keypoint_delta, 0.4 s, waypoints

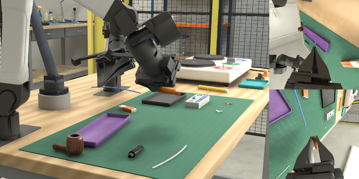R 53 214 1062, 44 68 59, 32 -73 60, 15. L -96 227 1152, -2 56 -83, 38 77 51, 2. Camera 322, 0 21 98, 100 -1 0

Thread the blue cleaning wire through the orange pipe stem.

R504500506502497504499504498 L502501501495492495499498501
